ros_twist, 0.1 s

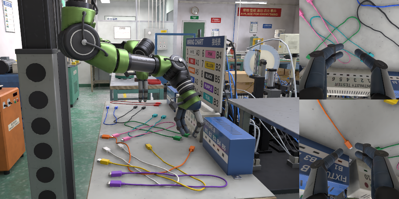R 399 -161 73, 6 3 -100, -56 83 -1, 28, tips 0 -23 146, 12 22 147, -12 22 147. L 259 160 132, 0 0 -100, 0 100 0, 27, tips 0 22 146, 12 -21 146, -12 -22 146. Base. Camera 147 -1000 383, 12 97 -22, 99 -13 0

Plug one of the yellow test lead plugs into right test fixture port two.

right_twist: {linear: {x: 0.026, y: -0.006, z: -0.049}, angular: {x: -0.02, y: 0.25, z: 0.53}}
right_gripper: {position: 0.028}
right_thumb: {thumb_x: 0.000, thumb_y: 0.000, thumb_z: 0.000}
right_index: {index_x: 0.000, index_y: 0.000, index_z: 0.000}
right_middle: {middle_x: 0.000, middle_y: 0.000, middle_z: 0.000}
left_twist: {linear: {x: -0.004, y: -0.001, z: 0.001}, angular: {x: 0.00, y: 0.00, z: 0.00}}
left_gripper: {position: 0.027}
left_thumb: {thumb_x: 0.000, thumb_y: 0.000, thumb_z: 0.000}
left_index: {index_x: 0.000, index_y: 0.000, index_z: 0.000}
left_middle: {middle_x: 0.000, middle_y: 0.000, middle_z: 0.000}
cmd_vel: {linear: {x: 0.000, y: 0.000}, angular: {z: 0.00}}
